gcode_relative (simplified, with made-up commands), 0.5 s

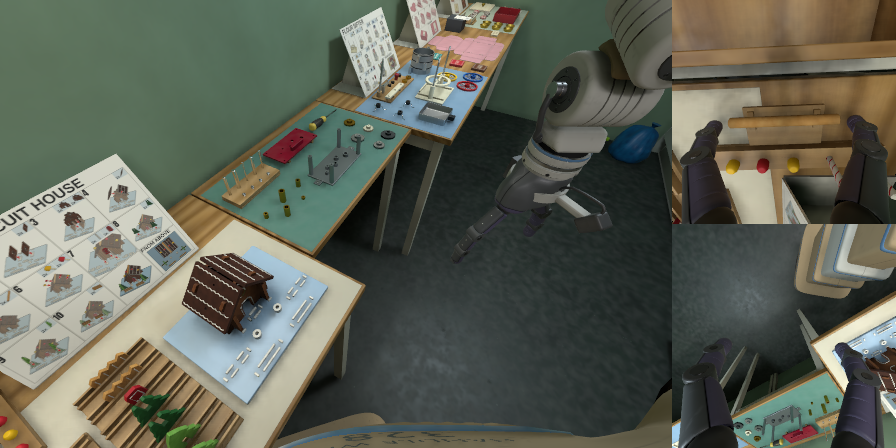R 294 -330 312, 0 0 -100, -11 99 0, 123, tips 0 -70 146, 0 70 147. L 311 621 19, -1 -1 -100, 72 69 -1, 126, tips 0 81 142, 0 -81 143. Base. Camera 90 -19 674, 63 -17 -76, -26 -97 0

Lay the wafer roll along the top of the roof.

T1 G91 G1 X0.0 Y0.0 Z0.0 A0.0 B0.0 C0.0 S122.9
T2 G91 G1 X0.0 Y0.0 Z0.0 A0.0 B0.0 C0.0 S112.1
T2 M100 (thumb) 0.0 -9.4 3.6
T2 M100 (index) 0.0 13.4 4.6
